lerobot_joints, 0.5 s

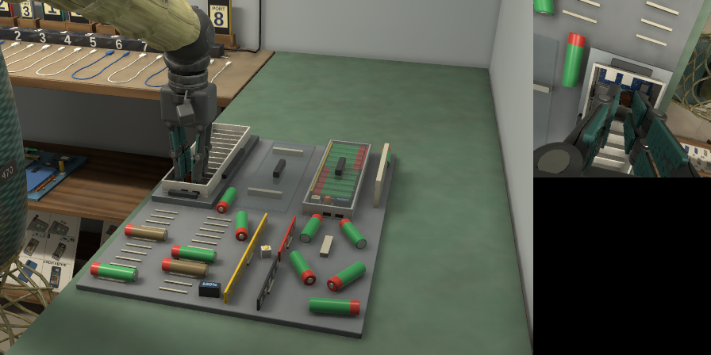R joints 131 19 66 122 -59 -65 -3, 510 79 54, -1 0 -100, -100 0 1, 17. Torso joints 458. Camera 879 -876 541, -22 87 -44, 97 25 1
{"j1.pos": 131.0, "j2.pos": 19.2, "j3.pos": 65.6, "j4.pos": 122.1, "j5.pos": -58.9, "j6.pos": -64.6, "j7.pos": -2.5, "grip.pos": 15, "t1.pos": 458.4}

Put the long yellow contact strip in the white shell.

{"j1.pos": 131.7, "j2.pos": 19.6, "j3.pos": 66.1, "j4.pos": 121.8, "j5.pos": -57.9, "j6.pos": -65.4, "j7.pos": -3.2, "grip.pos": 15, "t1.pos": 458.5}
